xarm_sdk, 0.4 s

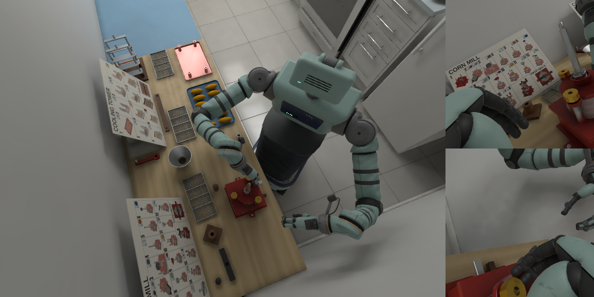R 488 -47 141, 0 0 -100, 11 99 0, 37, tips 12 14 105, 18 63 105, 3 62 105. L 550 161 181, -5 -42 -91, -75 62 -25, 32, tips 13 -17 105, 18 -62 105, 3 -61 105. Base. Camera 743 22 1047, -31 -24 -92, -55 83 -3
right.set_servo_cartesian([487.9, -46.9, 140.7, 179.8, 0.0, 173.7])
right.set_gripper_position(385)
right.move_thumb(11.8, 13.6, 104.8)
right.move_index(18.2, 63.0, 105.4)
right.move_middle(3.1, 62.4, 105.4)
left.set_servo_cartesian([549.5, 161.3, 181.1, -164.9, -19.9, -135.0])
left.set_gripper_position(337)
left.move_thumb(12.8, -16.9, 104.6)
left.move_index(17.9, -61.7, 105.1)
left.move_middle(3.1, -61.3, 105.3)
base.move(0.0, 0.0, 0.0)

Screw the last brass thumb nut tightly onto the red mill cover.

right.set_servo_cartesian([488.6, -47.3, 142.5, 180.5, -0.1, 195.7])
right.set_gripper_position(297)
right.move_thumb(12.6, 21.5, 103.7)
right.move_index(17.2, 59.0, 104.4)
right.move_middle(3.1, 60.4, 104.4)
left.set_servo_cartesian([549.0, 160.6, 181.5, -164.9, -19.9, -135.0])
left.set_gripper_position(334)
left.move_thumb(12.9, -16.9, 104.6)
left.move_index(17.9, -61.8, 105.1)
left.move_middle(3.1, -61.0, 105.4)
base.move(0.0, 0.1, 0.0)
